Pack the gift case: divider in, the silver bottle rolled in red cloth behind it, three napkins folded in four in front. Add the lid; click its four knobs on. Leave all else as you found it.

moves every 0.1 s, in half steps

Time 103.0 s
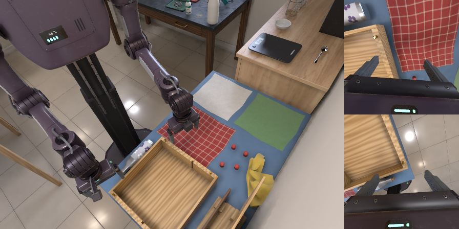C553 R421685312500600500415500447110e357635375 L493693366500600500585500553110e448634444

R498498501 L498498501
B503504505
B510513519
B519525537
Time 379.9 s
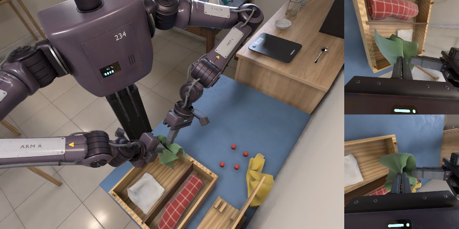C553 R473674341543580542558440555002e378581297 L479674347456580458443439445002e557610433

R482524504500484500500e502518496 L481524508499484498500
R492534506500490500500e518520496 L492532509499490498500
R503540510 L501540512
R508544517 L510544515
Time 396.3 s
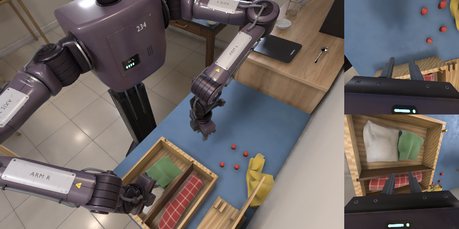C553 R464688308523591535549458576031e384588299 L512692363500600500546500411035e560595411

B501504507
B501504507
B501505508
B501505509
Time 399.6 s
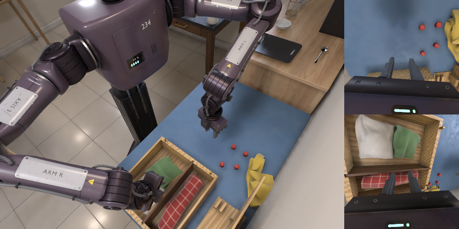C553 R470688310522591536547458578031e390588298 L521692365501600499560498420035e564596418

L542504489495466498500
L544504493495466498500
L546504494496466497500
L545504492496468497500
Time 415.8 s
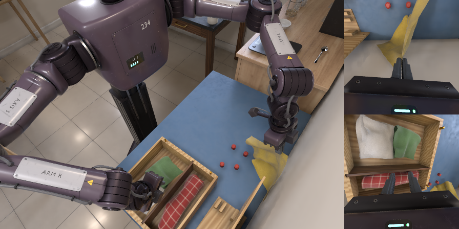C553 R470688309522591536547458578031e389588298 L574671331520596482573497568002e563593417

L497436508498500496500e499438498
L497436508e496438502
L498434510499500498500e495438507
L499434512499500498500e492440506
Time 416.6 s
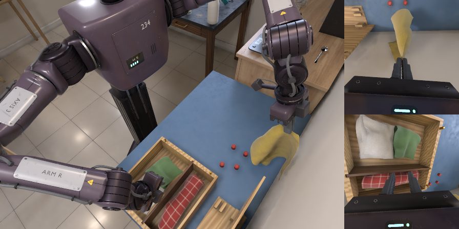C553 R469688309522591536547458578031e390588298 L573642335524595479573497568002e561565422

L497438511499500498500e484456508
L497444511499500498500e486464507
L498458510499500498500e487472505
L499474507499500498500e488478502
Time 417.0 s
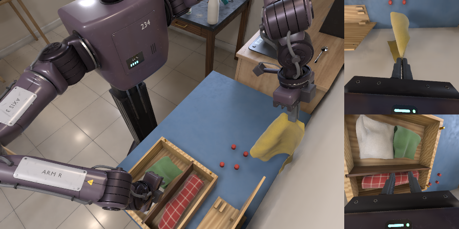C553 R469688309522591536547458578031e390588298 L573630336525594478573496568002e557556425

L500486504
hold
hold
hold
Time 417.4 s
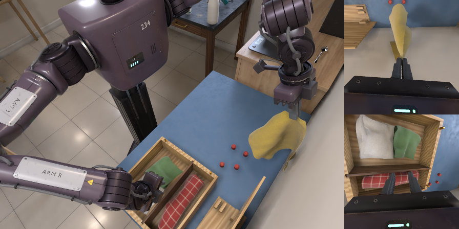C553 R469688309522591536547458578031e390588298 L573628336525594478573496568002e557554426

hold
hold
L500500504
hold
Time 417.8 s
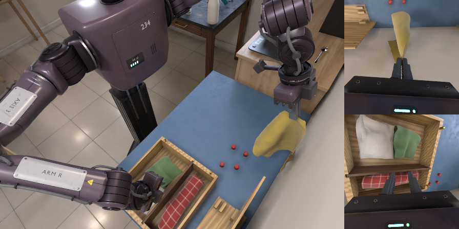C553 R469688309522591536547458578031e389588298 L573628336525594478573496568002e557554426

hold
hold
hold
hold
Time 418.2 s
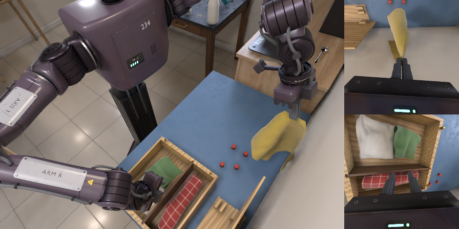C553 R469688309522591536547458578031e389588298 L573629336525594478573496568002e557554426

hold
hold
hold
hold
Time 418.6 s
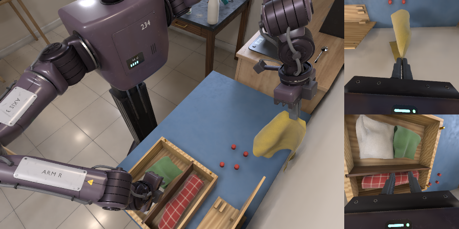C553 R469688309522591536547458578031e389588298 L573629336525594478573496568002e557554426

hold
hold
hold
hold
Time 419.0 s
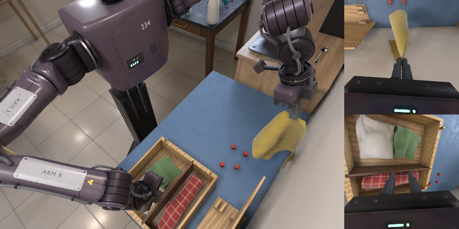C553 R469688309522591536547458578031e390588298 L573629336525594478573496568002e557554426

hold
hold
hold
hold
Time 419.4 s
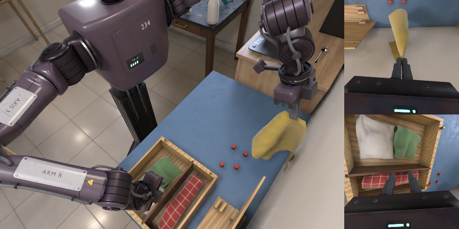C553 R469688309522591536547458578031e390588298 L573629336525594478573496568002e557554426

hold
hold
hold
hold
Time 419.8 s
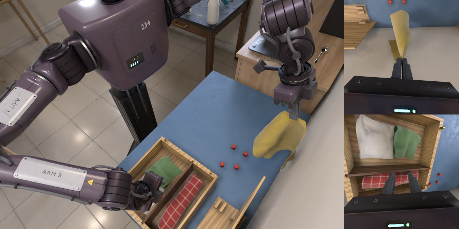C553 R469688309522591536547458578031e390588298 L573629336525594478573496568002e557554426

hold
hold
hold
hold
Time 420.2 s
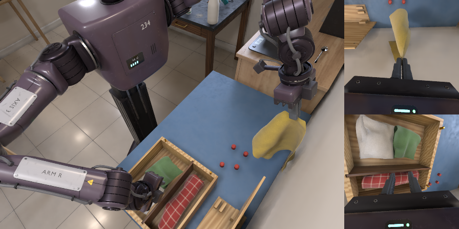C553 R469688309522591536547458578031e389588298 L573629336525594478573496568002e557554426

hold
hold
hold
hold
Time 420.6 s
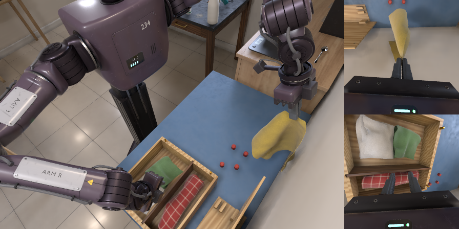C553 R469688309522591536547458578031e389588298 L573629336525594478573496568002e557554426

hold
hold
hold
hold
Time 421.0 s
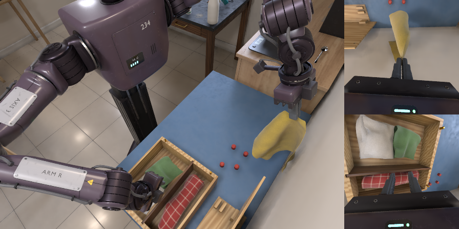C553 R469688309522591536547458578031e390588298 L573629336525594478573496568002e557554426

hold
L498500505
R502496504503504501500 L496500509
R504494507504510500503 L493498513
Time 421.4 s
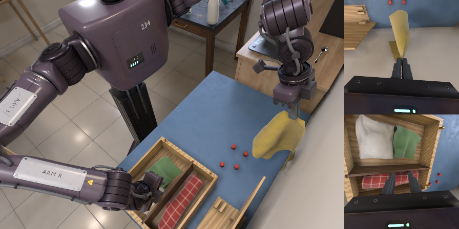C553 R470688309522590537548457577031e390588298 L573629337525594478573496568002e557555426

R506490511507518501500 L489498522
R508484511513524502504 L482498530
R511482512514526502500 L480498535
R511482512514528502503 L480500535
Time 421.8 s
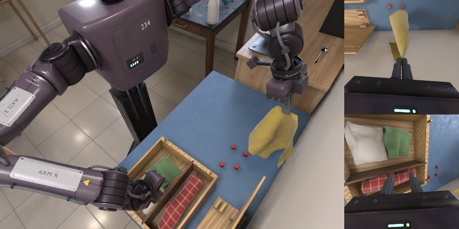C553 R471686311527588539558453566035e387589299 L570629341526594478573496568002e558554431

R511482512515530503500 L480500535e499488523
R512484514515528503500 L477498534e491478523
R514484513515528503500 L477498534e496486522
R517486516517528502503 L480498535e501496520
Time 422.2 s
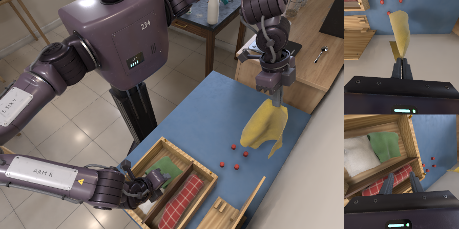C553 R474682313534584543572448546038e384590300 L565629349526594478573496568002e558551437

R523488522520524503500 L484500531
R529490525522520504500 L485500528
R535492527525520505500 L487500527
R535492529526520507500 L486498525
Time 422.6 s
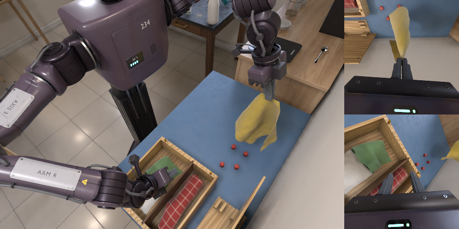C553 R481680319540576551581444519041e386592300 L561629355526594478573496568002e558552442

R535492529525518505500 L486498525
R534492530525518505503 L486498525
R534492530525520505500 L486498525e497494515
R535492529527520504500 L486498525e492490515
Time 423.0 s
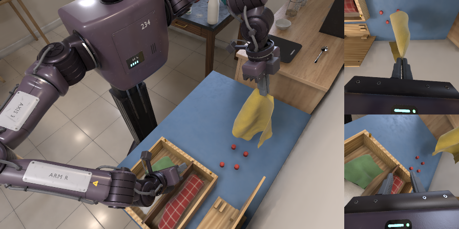C553 R489678325545567559584447496041e390595298 L558629360526594478573496568002e558551447

R535494527527518504500 L484500526e497496515
R536492526525518505500 L484500526e501500515
R536492526525520505500 L486498525
R537492528527518504500 L486498525
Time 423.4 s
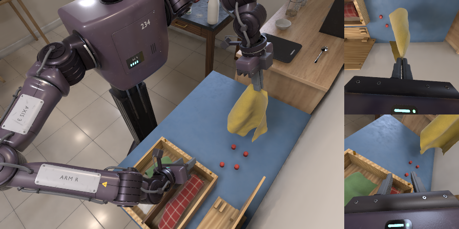C553 R497677330552556564584453473044e393600298 L555629366526594478573496568002e558551451

R536494531528518506500 L485500528
R538494530526518507500 L485500528
R542494537526516507503 L483500532e493494522
R545494542528512506500 L480502535e486486525
